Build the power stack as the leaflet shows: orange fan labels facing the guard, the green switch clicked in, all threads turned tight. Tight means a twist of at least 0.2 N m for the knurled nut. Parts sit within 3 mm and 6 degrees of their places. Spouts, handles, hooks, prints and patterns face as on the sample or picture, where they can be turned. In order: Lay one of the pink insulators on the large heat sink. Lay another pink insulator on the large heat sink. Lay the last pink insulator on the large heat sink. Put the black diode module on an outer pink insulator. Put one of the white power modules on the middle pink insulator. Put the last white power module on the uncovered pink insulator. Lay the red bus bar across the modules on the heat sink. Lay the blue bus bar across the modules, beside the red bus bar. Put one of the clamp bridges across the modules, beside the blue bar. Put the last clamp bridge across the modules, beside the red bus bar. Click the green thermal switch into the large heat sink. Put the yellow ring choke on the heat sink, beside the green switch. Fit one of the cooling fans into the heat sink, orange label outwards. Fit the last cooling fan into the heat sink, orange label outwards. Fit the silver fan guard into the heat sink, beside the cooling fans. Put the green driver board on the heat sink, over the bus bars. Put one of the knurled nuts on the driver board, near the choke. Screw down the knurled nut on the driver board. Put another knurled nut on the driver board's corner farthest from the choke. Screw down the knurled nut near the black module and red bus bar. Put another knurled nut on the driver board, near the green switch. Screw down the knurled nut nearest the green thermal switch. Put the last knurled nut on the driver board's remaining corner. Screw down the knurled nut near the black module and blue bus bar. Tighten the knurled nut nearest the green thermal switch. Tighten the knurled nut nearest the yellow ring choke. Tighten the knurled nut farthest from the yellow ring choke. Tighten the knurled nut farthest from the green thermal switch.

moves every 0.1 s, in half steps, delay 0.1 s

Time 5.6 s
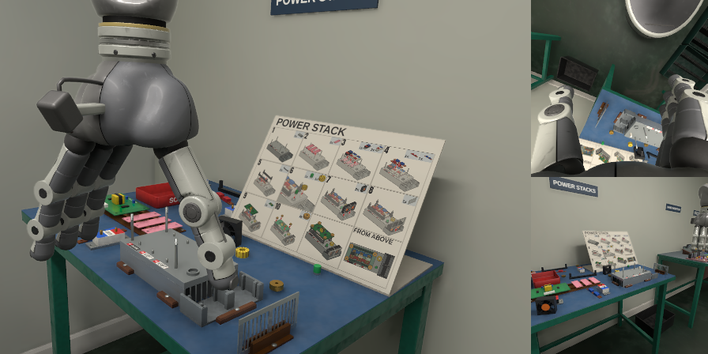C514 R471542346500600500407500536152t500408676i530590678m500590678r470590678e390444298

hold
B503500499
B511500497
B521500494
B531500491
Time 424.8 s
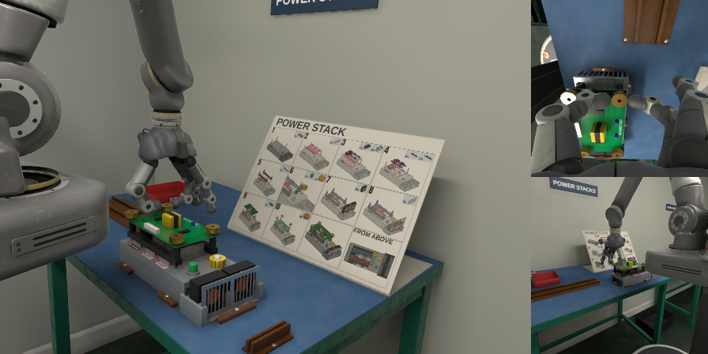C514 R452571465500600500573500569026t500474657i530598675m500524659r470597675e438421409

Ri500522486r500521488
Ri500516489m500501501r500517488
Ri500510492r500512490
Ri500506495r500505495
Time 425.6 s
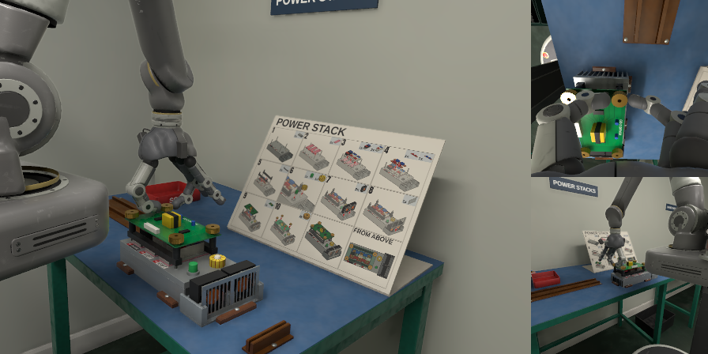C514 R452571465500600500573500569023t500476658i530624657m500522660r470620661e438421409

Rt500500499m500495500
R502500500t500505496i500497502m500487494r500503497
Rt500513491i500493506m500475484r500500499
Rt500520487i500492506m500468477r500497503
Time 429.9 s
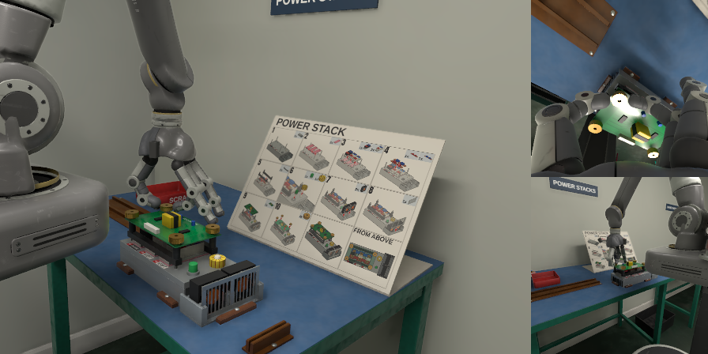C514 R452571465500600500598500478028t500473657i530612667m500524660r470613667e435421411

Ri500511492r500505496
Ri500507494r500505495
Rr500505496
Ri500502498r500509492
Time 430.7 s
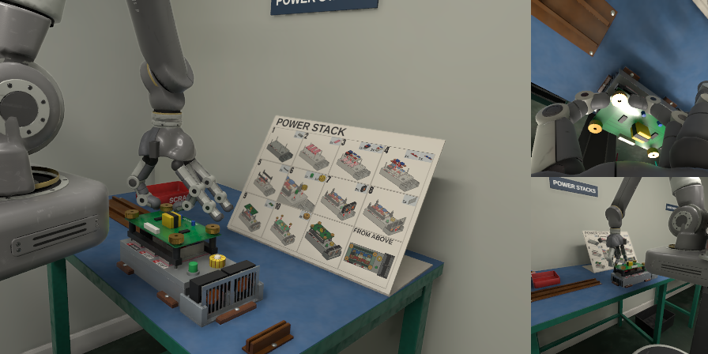C514 R452571465500600500598500478028t500473658i530624657m500524660r470624658e435421411

hold
hold
R500500500500456500500
R500500500500414500500
R500500500500402500500
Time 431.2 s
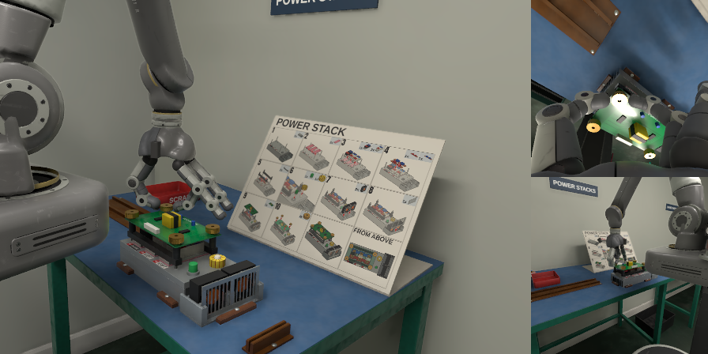C514 R452571465500600500600500502028t500473658i530624657m500524660r470625657e436421410

R500500498500400500500
R500500498500400500500
R500500500500400500500e522504492
R500500500500402502500
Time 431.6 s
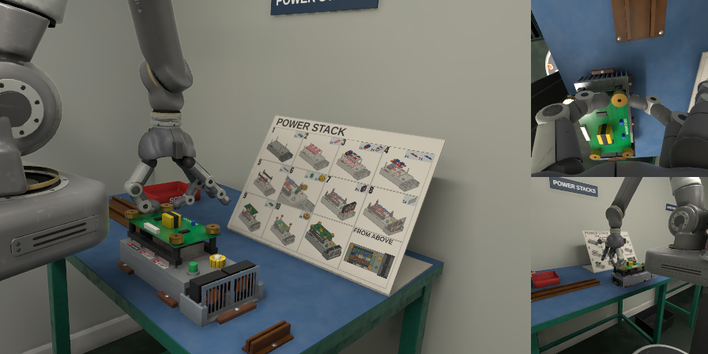C514 R452571464501600500570500571028t500473658i530624657m500524660r470625657e439422409

R502500500500402502500
R500500500500400500500
R500500500500402500500
R500500500500402500500
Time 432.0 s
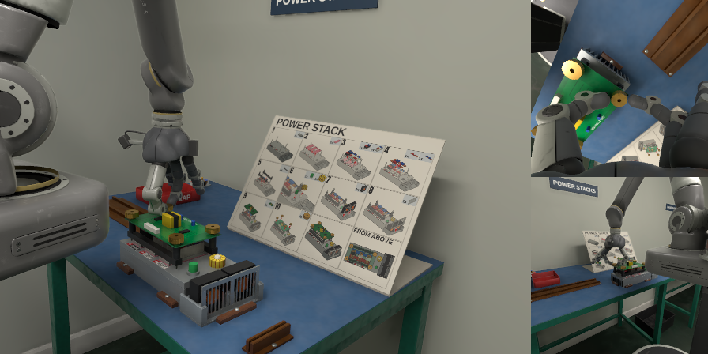C514 R452571465500600500500500600028t500473658i530624657m500524660r470625657e443422407

R500500500500402500500t500504500m500496500
R500500500500402500500t500507500m500494500
R500500500500408500500t500505498i500498502m500492497r500497502e528508488
R502500500500444500500t500512494i500493506m500482490r500493506
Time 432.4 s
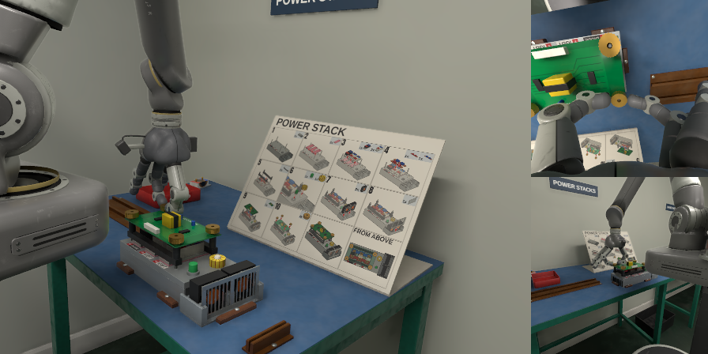C514 R452571465500600500430500572021t500476658i530624657m500521660r470625657e448423405

R500500500500482500500t500518489i500493506m500472482r500493506
Rt500519489i500492506m500470480r500492506
Rt500520489i500492506m500470480r500492506
R500498500i500492506r500492506
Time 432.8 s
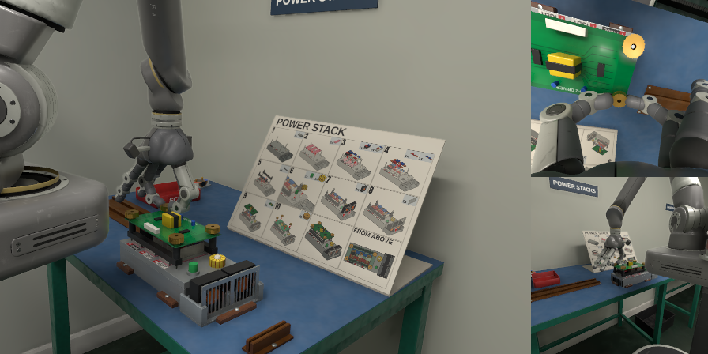C514 R452572464500600500420500559017t500479656i530616664m500519658r470616664e449424405

Ri500492505m500469480r500492505
Ri500492505r500492505
Ri500492505r500492505
R500498500i500492505r500492505
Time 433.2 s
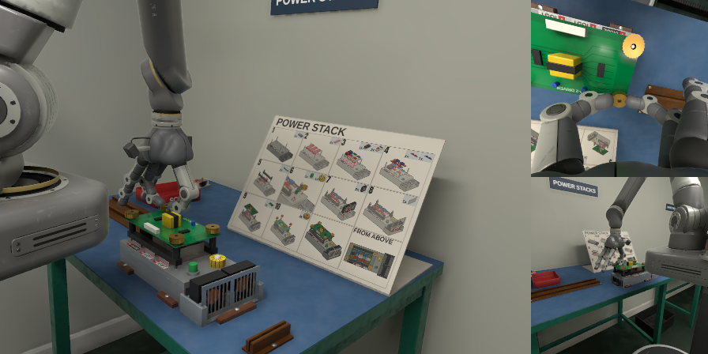C514 R452571464500600500420500560016t500479657i530607670m500519659r470606670e449424405

Ri500492504r500492504
hold
hold
R500498500500512500500i500496501r500497501
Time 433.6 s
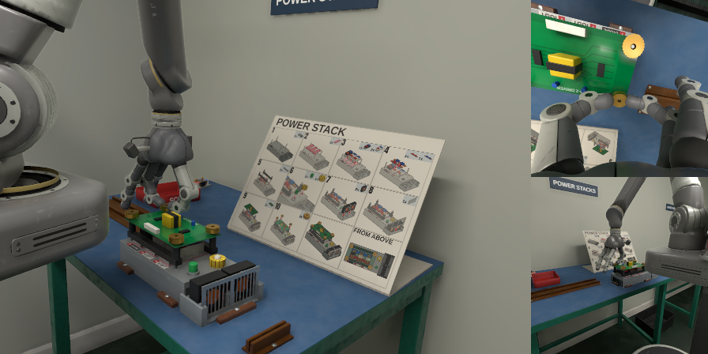C514 R452571464500600500420500560016t500479657i530598675m500519659r470597675e449424404

R500498500500536500500
R500498500500552500500
R500498500500556500500
R500498500500556500500
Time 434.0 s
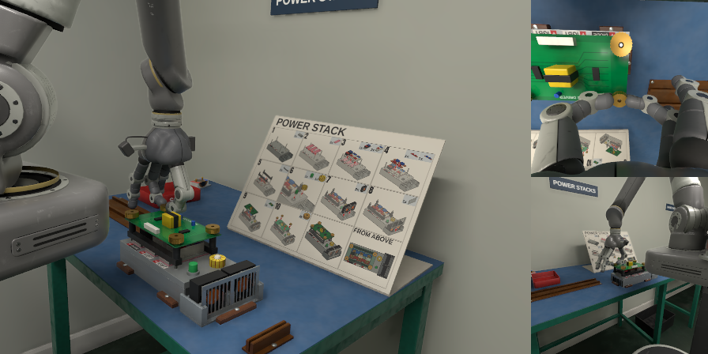C514 R452571464500600500441500580016t500479657i530594676m500519659r470595676e446423406

R500498500500556500500
R500498500502554500500
R500498500502554500500
R500498500500556500500
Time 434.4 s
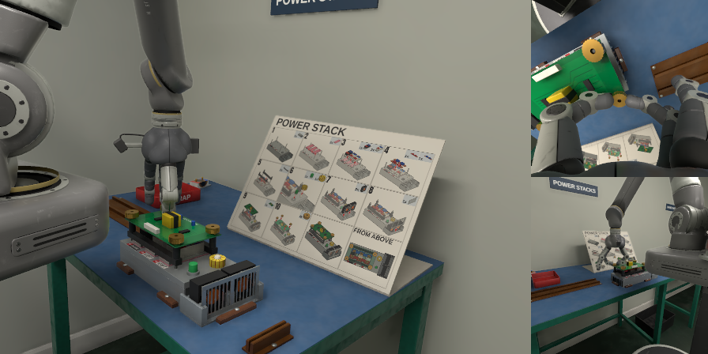C514 R452571464500600500480500598016t500479657i530594676m500519659r470595676e443422407

R500498500500556500500
R500498500500556500500
R500498500500554500500
R500498500500554500500
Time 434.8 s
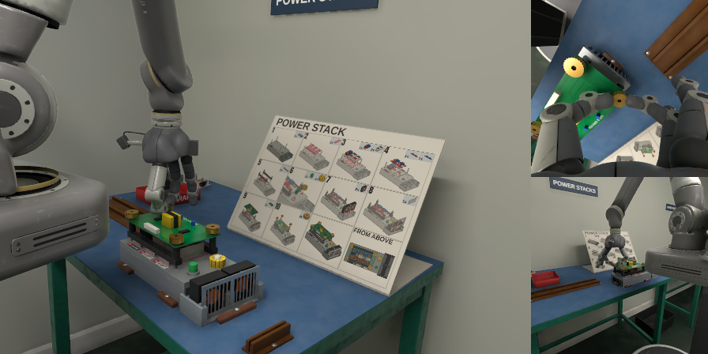C514 R452571464500600500524500597016t500479657i530594676m500519659r470595676e441422408

R500498500500556500500
R500498500500556500500
R500498500500554500500
R500498500500542500500
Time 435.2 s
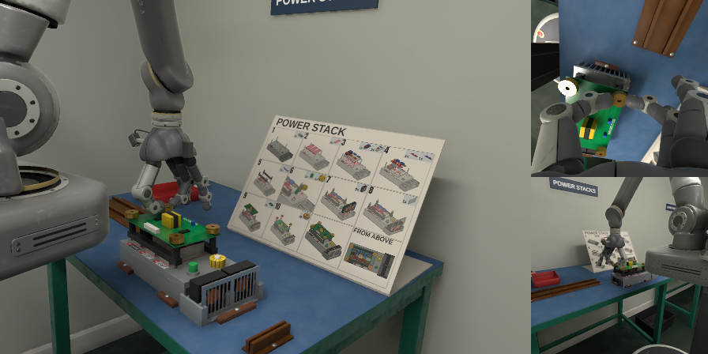C514 R452571464500600499562501578016t500479657i530594676m500519659r470595676e439422409

R500498500502520500500
hold
hold
Rt500515492m500475485
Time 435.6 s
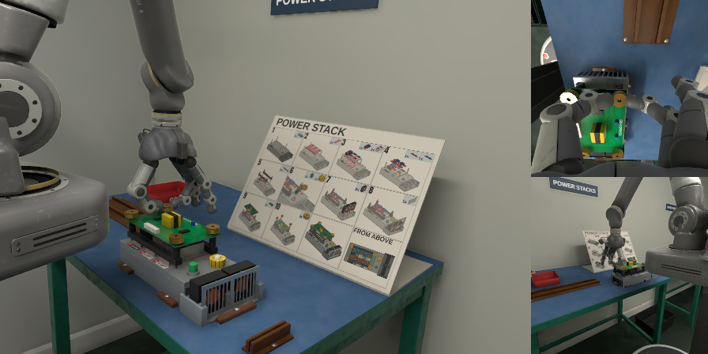C514 R452571464500600500573500569016t500479657i530594676m500519659r470595676e438421409

Rt500505498m500491496
Rt500499500m500500501
Rt500498500m500501500
Rt500497499m500502499
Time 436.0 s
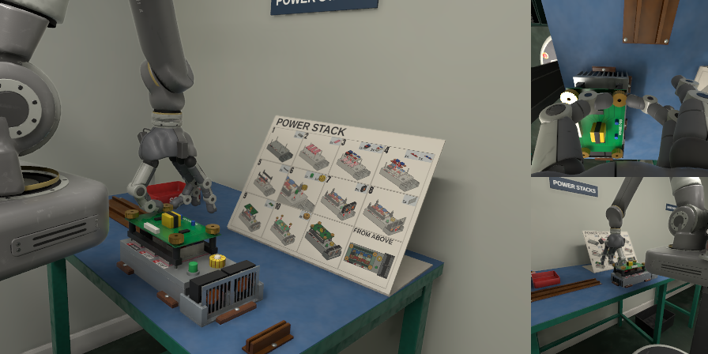C514 R452571465500600500573500569021t500476658i530594676m500521660r470595676e438421409

Rt500497499m500503499
Rt500497499i500504498m500503499r500504498
Rt500498500m500502500
Rt500499501i500514493r500515492
Rt500499501i500521488m500501501r500520488
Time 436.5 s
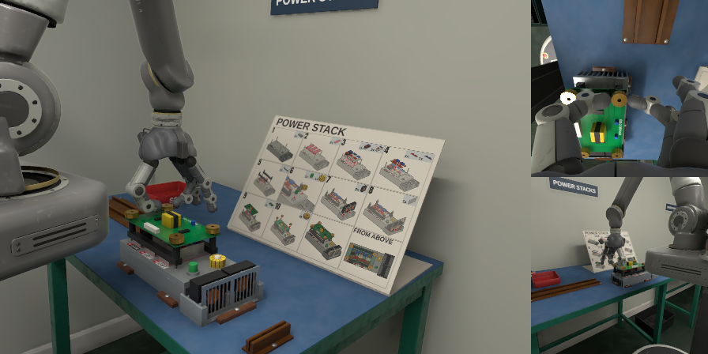C514 R452571465500600500573500569026t500474657i530597674m500524659r470598674e438421409

Ri500520488r500519488
Ri500513491r500514490
Ri500509493r500509493
Ri500506495
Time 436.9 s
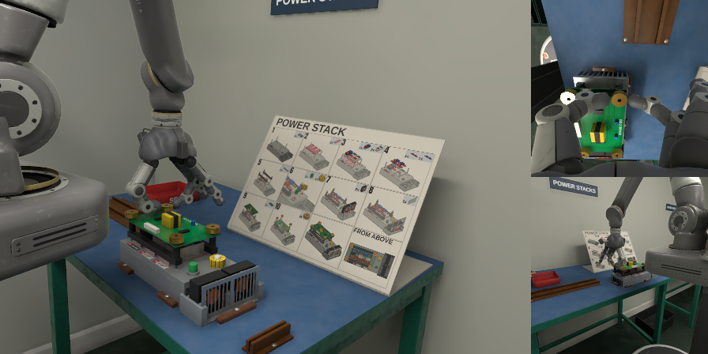C514 R452571464500600500573500569028t500473657i530619662m500524660r470620661e438421409

Rr500503497
Ri500502498
R500502500
Ri500501499
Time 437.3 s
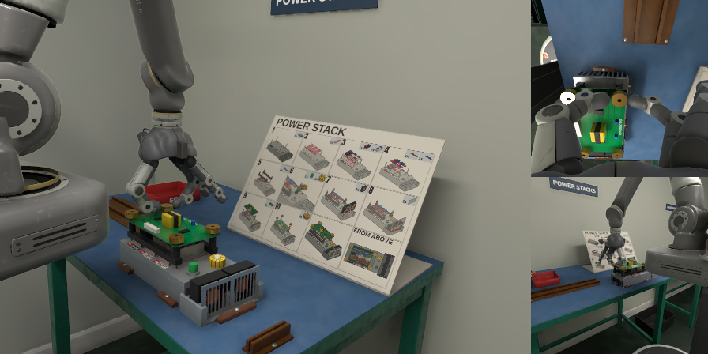C514 R452571465500600500573500569028t500473657i530624658m500524660r470624657e438421409

R500500500
hold
hold
Rt500509500m500495500
Rt500511500
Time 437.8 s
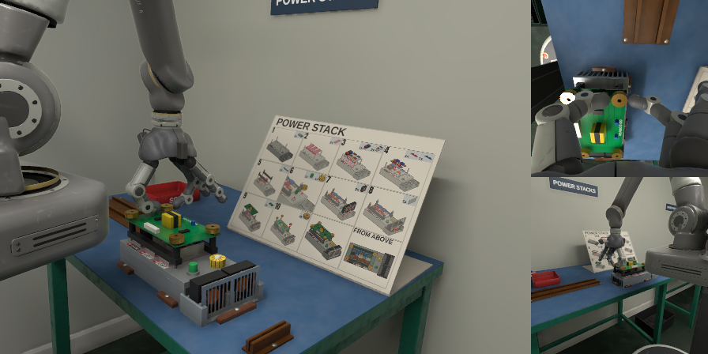C514 R452571465500600500573500569026t500474658i530624657m500524660r470624657e438421409

Rt500506500m500495500
Rt500498500m500499500
Rt500505496i500497503m500486493r500497503
Rt500513491i500493506m500474484r500493506
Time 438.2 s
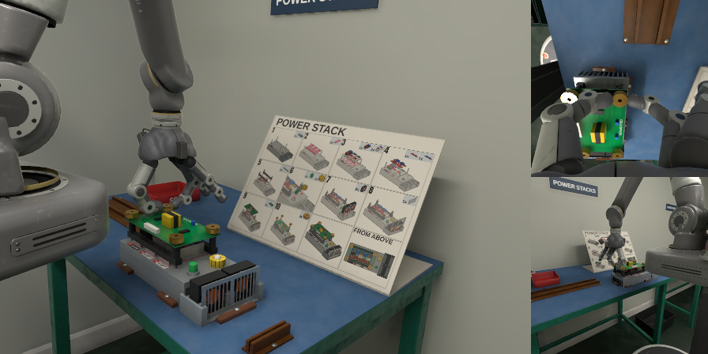C514 R452571465500600500573500569020t500477658i530624657m500520660r470624657e438421409

Rt500520487i500493506m500468478r500493506
Rt500519488i500492506m500470479r500492506
Rt500520488i500492506m500468479r500492506
Rt500520489i500492506r500492506
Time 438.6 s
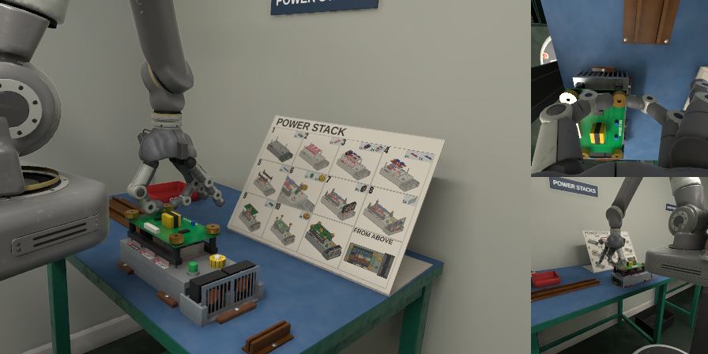C514 R452572465500600500573500569016t500479656i530615665m500519659r470615665e438422409

Ri500492505r500492505
Ri500492505r500492505
Ri500492505r500492505
R500498500500512500500i500492505r500492505
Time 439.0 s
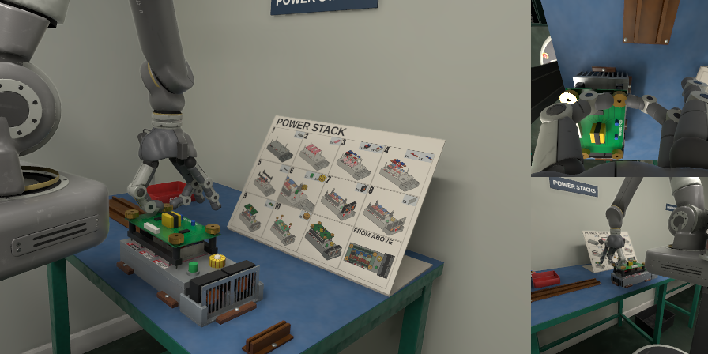C514 R452572465500600500573500569016t500479657i530605671m500519659r470605671e438422409

R500498500498532500500i500493504r500493504
R500498500500546500500
R500498500500550498500
R500498500500550498500i500498501m500469480r500498501
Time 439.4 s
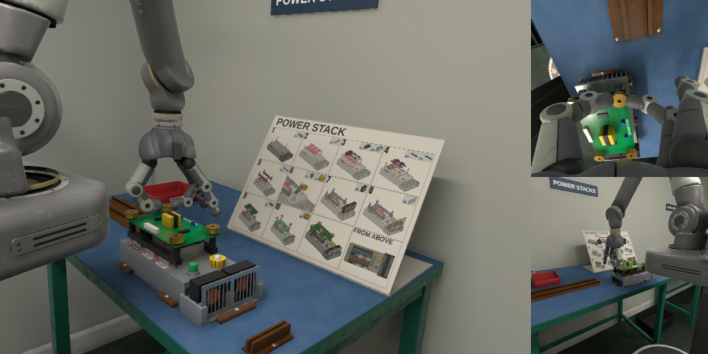C514 R452571465500600500590500543016t500479657i530599675m500519659r470599675e437421410

R500500500500550500500
R500498500500548500500
R500498500500548500500
R500498500500550500500e500500498
